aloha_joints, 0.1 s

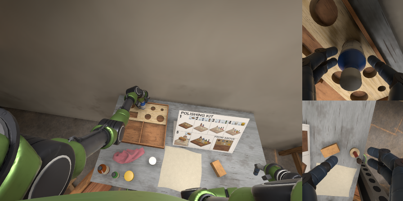R joints 74 -15 133 33 -110 102, 190 -482 297, -13 -13 -98, -95 -26 16, 53, tips 0 -36 146, 12 34 146, -12 34 146. L joints -2 24 48 33 -44 123, 633 161 77, -1 2 -100, 76 -65 -2, 54, tips 0 36 146, 12 -35 146, -12 -35 147. Torso joints 831. Base. Camera 101 10 1022, 52 8 -85, 16 -99 0
[-0.039, 0.417, 0.836, 0.574, -0.770, 2.153, 0.43, 0.000, 0.036, 0.146, 0.012, -0.035, 0.146, -0.012, -0.035, 0.147, 1.299, -0.260, 2.318, 0.575, -1.915, 1.774, 0.42, 0.000, -0.036, 0.146, 0.012, 0.034, 0.146, -0.012, 0.034, 0.146, 0.831, 0.000, 0.000, 0.000]

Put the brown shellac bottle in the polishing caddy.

[-0.038, 0.370, 0.999, 0.518, -0.868, 2.234, 0.43, 0.000, 0.036, 0.146, 0.012, -0.035, 0.146, -0.012, -0.035, 0.147, 1.300, -0.260, 2.318, 0.576, -1.915, 1.773, 0.42, 0.000, -0.036, 0.146, 0.012, 0.035, 0.146, -0.012, 0.035, 0.146, 0.831, 0.000, 0.000, 0.000]
